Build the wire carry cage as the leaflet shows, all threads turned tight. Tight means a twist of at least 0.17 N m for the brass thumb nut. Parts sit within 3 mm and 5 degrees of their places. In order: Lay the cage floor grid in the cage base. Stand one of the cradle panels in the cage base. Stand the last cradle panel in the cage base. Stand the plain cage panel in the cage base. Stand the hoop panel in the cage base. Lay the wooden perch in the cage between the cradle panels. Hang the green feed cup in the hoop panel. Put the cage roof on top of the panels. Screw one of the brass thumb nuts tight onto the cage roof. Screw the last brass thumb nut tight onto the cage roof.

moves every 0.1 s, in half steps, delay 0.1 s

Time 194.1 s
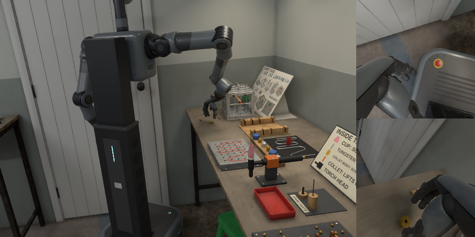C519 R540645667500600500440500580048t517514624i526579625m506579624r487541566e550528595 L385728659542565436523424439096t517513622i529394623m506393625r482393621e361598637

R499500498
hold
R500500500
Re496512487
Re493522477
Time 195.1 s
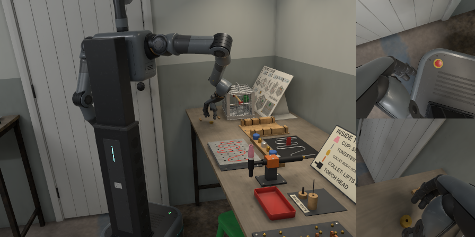C519 R540645666500600500440500580048t517514624i526579625m506579624r487541566e546536586 L385728659542565436523424439096t517513622i529394623m506393625r482393621e361598637

Re476546463
Re469558459
Re463564461
Re456572466
R501498502e451574471
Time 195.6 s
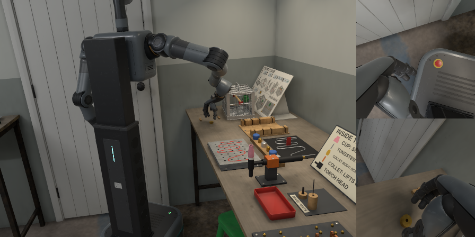C519 R540645666500600500440500580048t517514624i526579625m506579624r487541566e537552575 L385728659542565436523424439096t517513622i529394623m506393625r482393621e361598637

Re447576477
Re443578484
Re437580494
R499500503e436578503
Re446562508
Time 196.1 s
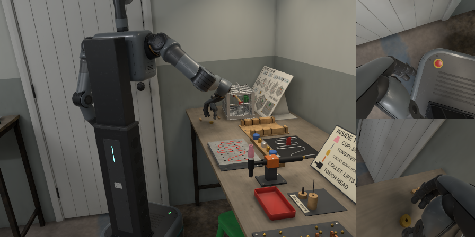C519 R540645666500600500440500580048t517514624i526579625m506579624r487541566e524569572 L385728659542565436523424439096t517513622i529394623m506393625r482393621e361598637

R498500501500500500500
R500500500
hold
hold
R498504501t500501500i500499500
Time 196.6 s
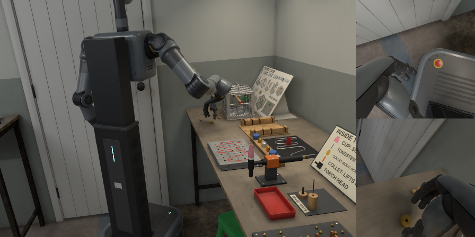C519 R540645666500600500440500580048t517514624i526579625m506579624r487541566e517577573 L385728659542565436523424439096t517513622i529394623m506393625r482393621e361598637

R498520501502500499500t500507500i499494500m500494500
R500538500t500512500i499488500m500489500
R500542500501500497500t500512500i499487500m500488500
R500534500t500511500i499487500m500488500
R500518500t500510500i499494500m500493500
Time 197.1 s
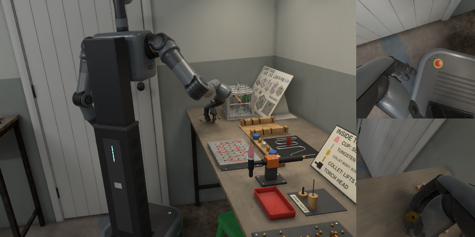C519 R540653666502600501440500580021t517527624i525565625m506565625r487541566e516579574 L385728659542565436523424439096t517513622i529394623m506393625r482393621e361598637

Rt500503500i499494500m500495500
Rt501504498i500496499m500498499
Rt501510496i500494497m500495497r500500497
Rt502516495i499493497m500493497
Rr500500497
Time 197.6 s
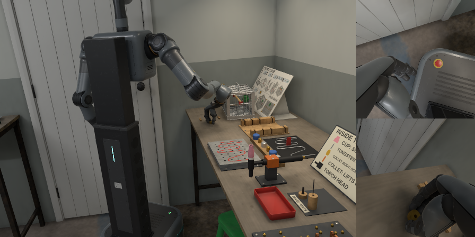C519 R540654666502600501440500580017t517529623i525561624m506563624r487541564e516580575 L385728659542565436523424439096t517513622i529394623m506393625r482393621e361598637

Ri499492498r500500497
Rr500500497
Rm500493497r500500497
hold
Rt501513497i500493498m500494498r500501497
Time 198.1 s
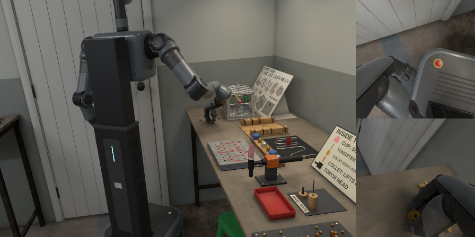C519 R540654666502600501440500580016t517529623i525561625m506563624r487541560e516580575 L385728659542565436523424439096t517513622i529394623m506393625r482393621e361598637

Rt501510497i500495498m500495498
R500498500r500501498
R500482500r500501499
R500462500r500501499
R500438500
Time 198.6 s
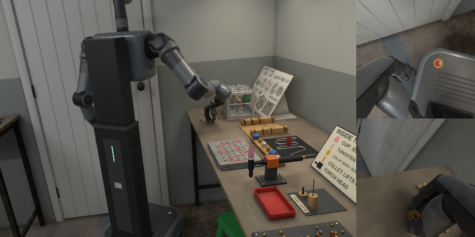C519 R540650666502600501440500580017t517529623i525561624m506563624r486542557e517578573 L385728659542565436523424439096t517513622i529394623m506393625r482393621e361598637

R500418500e505480484
R500402500t501512497i500494499e507478483
R500396500t501514496i499493498m500494497
R502394499t501515496i499492498m500493497
R506396500501506502500
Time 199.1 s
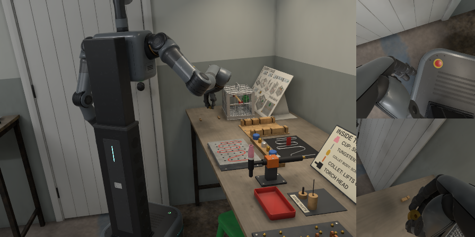C519 R540624666502600501440500580016t516529623i525561625m506563624r486543557e519572569 L385728659542565436523424439096t517513622i529394623m506393625r482393621e361598637

R516400503499514503500t502515496
R525408505498522501500
R534430508500530500500
R540458507501534502500
R542480508501536502500
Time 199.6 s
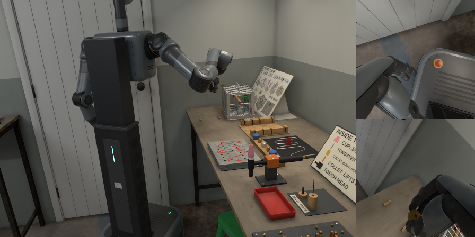C519 R547602668501600501459500591016t516529623i525561625m506563624r486543557e521569568 L385728659542565436523424439096t517513622i529394623m506393625r482393621e361598637

R542492508500536500500
R542496508500536500500
R542498506500536500500
R540498507500538500500
R540498507500536500500
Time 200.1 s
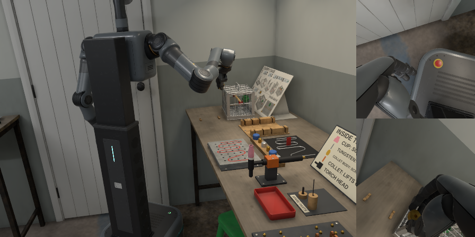C519 R559601670500600500493500600016t516529623i525561625m506563624r486543557e521570569 L385728659542565436523424439096t517513622i529394623m506393625r482393621e361598637

R540498508502536499500
R540498508502536499500
R540498507499536498500
R540496507499536498500
R540496508500536500500
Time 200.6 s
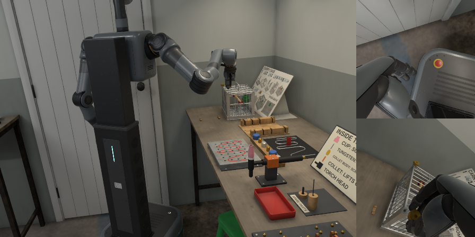C519 R570600672501600501527499596016t516529623i525561625m506563624r486543557e522572572 L385728659542565436523424439096t517513622i529394623m506393625r482393621e361598637

R540498508500536500500
R540498508500536500500
R540498507500536500500
R540496507500536500500
R540496507499536498500
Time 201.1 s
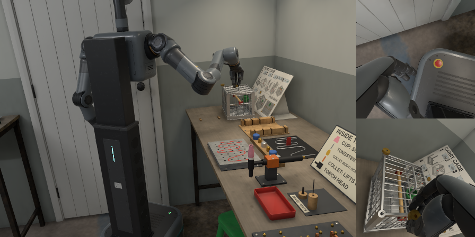C519 R581600674500600501558499581016t516529623i525561625m506563624r486543557e525574577 L385728659542565436523424439096t517513622i529394623m506393625r482393621e361598637

R540496508499536498500
R540498508500536500500
R540498508500536500500
R540498507500536500500
R540496507500536500500
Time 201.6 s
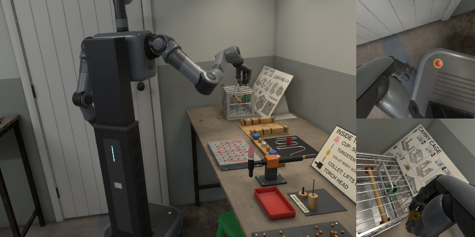C519 R592599676500600500582500557016t516529623i525561625m506563624r486543557e529576586 L385728659542565436523424439096t517513622i529394623m506393625r482393621e361598637

R540496508499536498500
R540498508499536498500
R540498508500536500500
R538502507500534500500
R536506508500532500500
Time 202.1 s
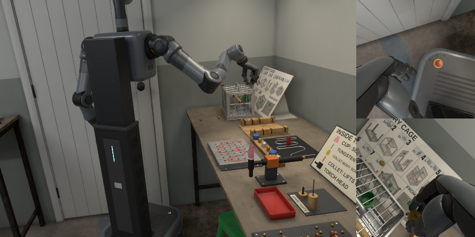C519 R603599678500600500596499526016t516529623i525561625m506563624r486543557e534577597 L385728659542565436523424439096t517513622i529394623m506393625r482393621e361598637

R529512506500526500500
R518518505499518498500
R509512501499510498500
R502504499
R500498500
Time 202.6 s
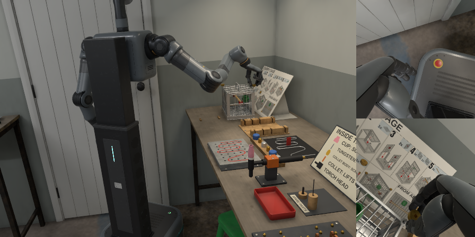C519 R608602678501600500599499511016t516529623i525561625m506563624r486543557e535578602 L385728659542565436523424439096t517513622i529394623m506393625r482393621e361598637

hold
R500502500
R499514503
R497526503
R499522503
R498514501
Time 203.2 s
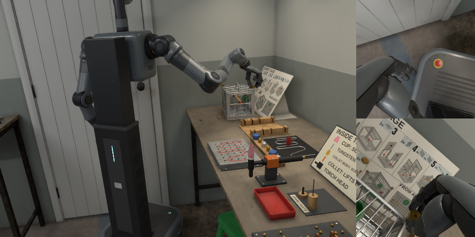C519 R608605679501600500599499512016t516529623i525561625m506563624r486543557e534579602 L385728659542565436523424439096t517513622i529394623m506393625r482393621e361598637

R498508501
R500508500e501496496
R500508500
R499510498
R500508500500510500500
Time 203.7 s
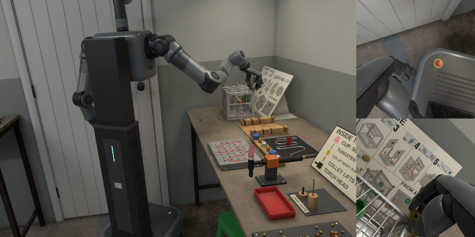C519 R608608679501600500599499512016t516529623i525561625m506563624r486543557e534579601 L385728659542565436523424439096t517513622i529394623m506393625r482393621e361598637

R500504500500524500500
R498500501500552500500
R501500502500578500500
R501500502500590500500
R499498503500586500500t503514496i499491497e505498591
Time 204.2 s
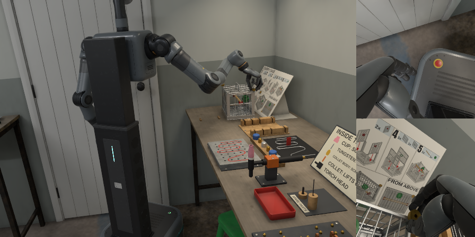C519 R608609679501600501591499459016t516529623i525561625m506563624r486543557e534582616 L385728659542565436523424439096t517513622i529394623m506393625r482393621e361598637

R499498503498554501500
R498498501498520501500
hold
hold
R497502499500498500500t502511497i500493498m500494498
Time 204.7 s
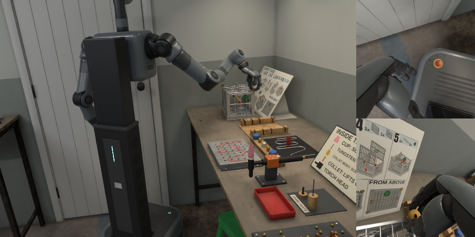C519 R609609678501600500578499438016t517530623i525561625m506563624r486543557e535581624 L385728659542565436523424439096t517513622i529394623m506393625r482393621e361598637

R496504495t501504499i500498499m500498499
R505504490t500499500i500501500m500501500
R515502489501496502500i500501500m500502500
R524502495500484500500t499499500i500502500m500503500
R532502501500470500500t500501499i500503500m500503500
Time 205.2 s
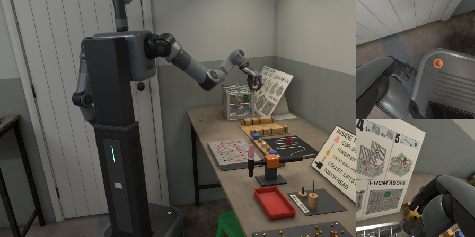C519 R610609678501600500582499443025t516522624i525563625m506565624r486543557e535581622 L385728659542564436523424439096t517513622i529394623m506393625r482393621e361598637

R535502499500464500500t501500499i501507500m500506500r500499502
R536502495500464500500t502501499i501508500r500499505
R532502488500462500500m500504500r500499505
R524502482500462500500t499506499r500499506
R512500477499462498500t496506500r500499505
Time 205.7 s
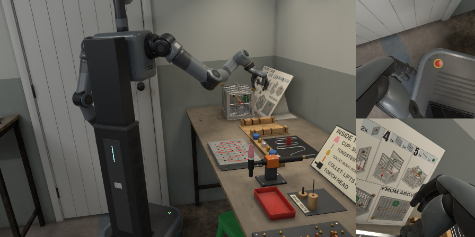C519 R617609679500600500595500470038t522517624i526572625m506571624r487541562e537579617 L385728659542564436523424439096t517513622i529394623m506393625r482393621e361598637

R502500474499462498500t494505500r500499504
R488502476500460500500t492501500e494494441
R478502484500460500500t491496500
R471502501500460500500t493493501
R471500513500460500500t498494501
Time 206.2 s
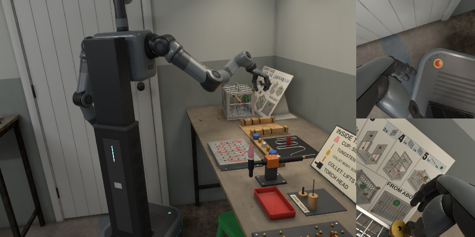C519 R615609674501600500600499508032t514524623i526572625m506572624r487540566e535577601 L385728659542565436523425439096t517513622i529394623m506393625r482393621e361598638

R476500524500462500500t502498501
R482500529500462500500t504499500 L500500500
R489498531500462500500t505501500
R498498534500464500500
R507500536502464499500t505506500
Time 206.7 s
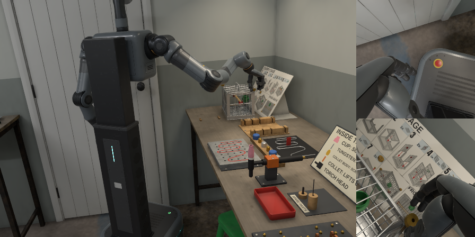C519 R611609681501600500591499542040t515515624i526572625m506572624r487540566e536576599 L385728659542565436523425439096t517513622i529394623m506393625r482393621e361598638

R516500531502462499500t504509499
R522500518500462500500t502510499
R527500506500464500500t500509499
R524500495500464500500t498506499
R518500484500464500500t496503499
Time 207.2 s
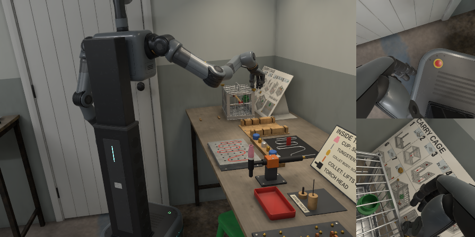C519 R615609687501600500571499571029t521527623i526572625m506572624r487540566e540571601 L385728659542565436524424439096t517513622i529394623m506393625r482393621e361598637

R507500477500464500500t496499500
R496502474500464500500t496496501
R486502475500462500500t496492501
R476502478501462502500t497489502 L500500500
R468502485501462502500t499486502
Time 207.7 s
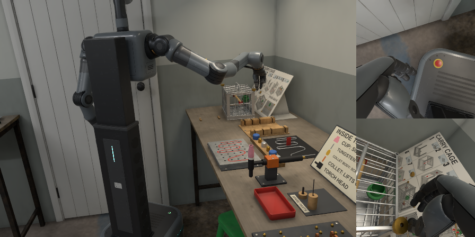C519 R614609681501600501542499591026t514529622i526572625m506572624r487540566e541567596 L385728659542565436523424439096t517513622i529394623m506393625r482393621e361598638

R463502497500462500500t502487502
R465498509498464501500t504492501
R470498520498464501500
R479500525500462500500t502502500 L500500500
R487502527501462502500t501505500
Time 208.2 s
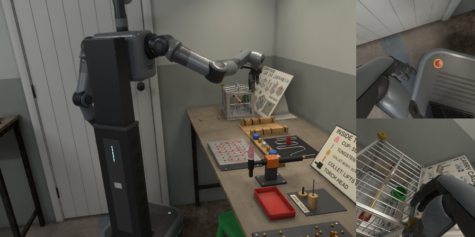C519 R605609683501600500509500600042t517513624i526572625m506572624r487540566e542565597 L385728659542565436523424439096t517513622i529394623m506393625r482393621e361598638

R496500526501464502500t500508500
R504500526500464500500t499511499
R514500519499462498500t496513499
R522500510499462498500t494511498
R525500494500462500500
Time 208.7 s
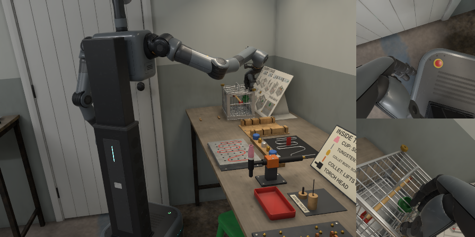C519 R605609689501600500474500597029t520527623i526572625m506572624r487540566e547563610 L384729659542564436523424439096t517513622i529394623m506393625r482393621e361598637

R521502481498462501500t494500499
R511500474500464500500t496496501
R502498466500464500500t498492502 L500500500
R493500463498464501500t500490502
R489502464498466501500t503490502
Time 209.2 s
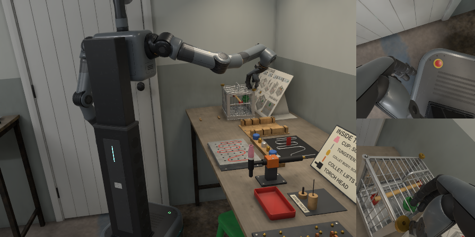C519 R608609683501600501442500582029t510526623i526572625m506572624r487540566e549558619 L385728659542565436524424439096t517513622i529394623m506393625r482393621e361598638

R495502464498480501500t505492501
R504500472498494501500t508497501
Rt504500500 L497500499
Rt502503500
hold
